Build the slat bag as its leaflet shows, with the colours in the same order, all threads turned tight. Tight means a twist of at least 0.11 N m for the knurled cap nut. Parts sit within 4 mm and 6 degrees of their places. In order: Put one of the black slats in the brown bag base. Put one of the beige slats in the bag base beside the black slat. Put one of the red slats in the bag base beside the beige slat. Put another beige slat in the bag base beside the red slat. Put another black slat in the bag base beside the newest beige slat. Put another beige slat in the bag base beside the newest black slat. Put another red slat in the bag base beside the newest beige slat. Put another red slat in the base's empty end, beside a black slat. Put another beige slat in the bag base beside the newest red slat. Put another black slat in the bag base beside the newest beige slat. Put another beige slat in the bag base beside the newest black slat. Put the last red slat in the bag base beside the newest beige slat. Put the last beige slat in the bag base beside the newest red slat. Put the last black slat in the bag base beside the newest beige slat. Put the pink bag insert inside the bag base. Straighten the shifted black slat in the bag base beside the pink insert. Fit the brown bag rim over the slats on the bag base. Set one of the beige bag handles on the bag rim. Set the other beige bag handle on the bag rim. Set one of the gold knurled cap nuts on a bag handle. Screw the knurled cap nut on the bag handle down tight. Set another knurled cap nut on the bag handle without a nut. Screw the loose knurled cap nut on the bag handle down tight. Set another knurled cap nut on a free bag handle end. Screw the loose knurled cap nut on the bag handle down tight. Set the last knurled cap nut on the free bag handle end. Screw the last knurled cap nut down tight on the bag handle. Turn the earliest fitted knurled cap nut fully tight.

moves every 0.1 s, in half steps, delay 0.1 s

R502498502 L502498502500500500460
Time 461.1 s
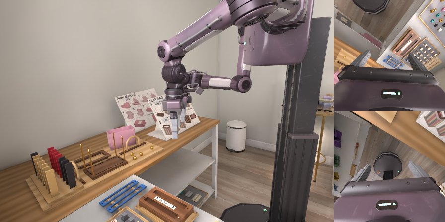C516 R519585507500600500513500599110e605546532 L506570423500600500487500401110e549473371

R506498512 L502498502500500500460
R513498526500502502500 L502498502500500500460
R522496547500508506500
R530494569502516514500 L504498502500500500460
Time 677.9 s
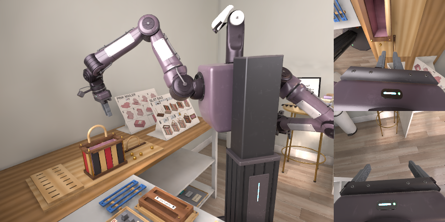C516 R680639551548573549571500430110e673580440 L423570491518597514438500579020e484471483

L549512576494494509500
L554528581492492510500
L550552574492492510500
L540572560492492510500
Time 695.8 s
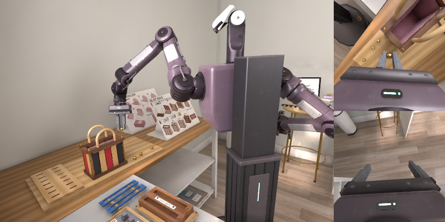C516 R680639551548573549571500430110e673580440 L433591495499597476400500505017e501480509

L451500487
L472508491500502502500
L489508496
hold
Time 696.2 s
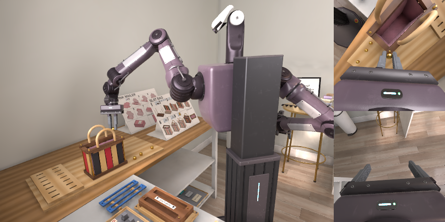C516 R680639552548573549571500430110e673580440 L424591494499597476400500507017e494482509

hold
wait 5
L501500496
L500500490
L499502486
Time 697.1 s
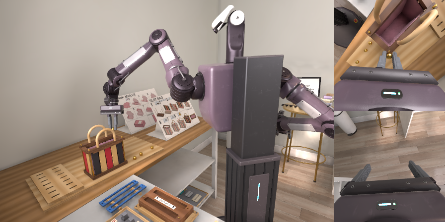C516 R680639551548573549571500430110e673580440 L424592493498597476400500507017e494482509

L500504488
L500506492
L501508496
L502510500
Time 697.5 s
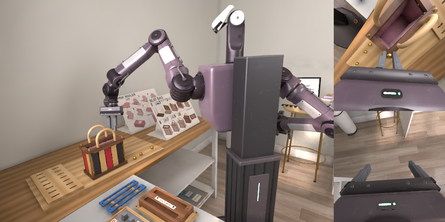C516 R680639551548573549571500430110e673580440 L424593491498597476400500507017e493483509

L500510500
L500510498
hold
L500498498
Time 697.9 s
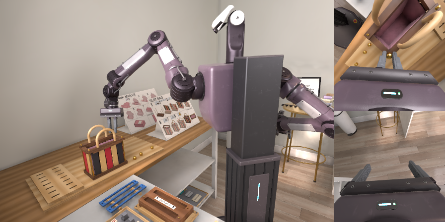C516 R680639552548573549571500430110e673580440 L424595492498597476400500507017e492484510

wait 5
L502500498500500500513
hold
hold
hold
hold
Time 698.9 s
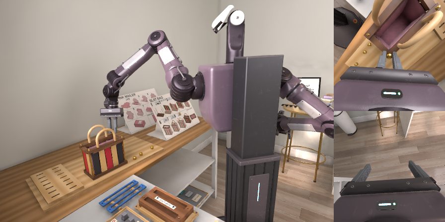C516 R680639552548573549571500430110e673580440 L424595492498597476400500507018e492484510

L500498498
L500498498502500500500
L500498500510500498500
L502500500516500499500
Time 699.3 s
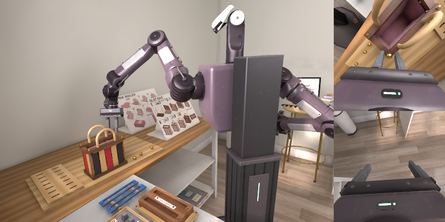C516 R680639552548573549571500430110e673580440 L424595492498597477400500507030e492484509

L500500500524500500500
L500502502528500499500
L500502500524500498500
L502502502516500499500
